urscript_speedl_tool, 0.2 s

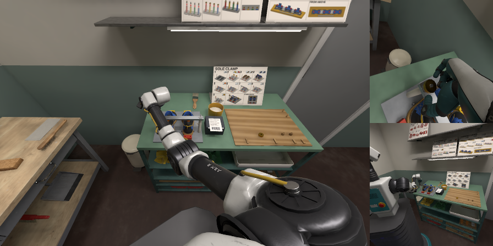R -182 551 612, -1 100 0, -56 -1 83, 27, tips 16 18 106, 16 77 107, 7 44 74, -10 41 64, -21 40 58. Base. Head -30 45. Camera 710, 0 71 71, 100 0 0

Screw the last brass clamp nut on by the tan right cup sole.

speedl(in_tool([-0.102, -0.060, -0.093, 0.16, -0.06, 0.18]), a=5)
rq_move(183)
set_thumb([0.000, 0.000, 0.000])
set_index([0.000, 0.000, 0.000])
set_middle([0.000, 0.000, 0.000])
set_ring([0.000, -0.001, 0.005])
set_little([0.000, 0.000, 0.000])
set_base([0.000, 0.000, 0.00])
set_head([0.00, 0.00])
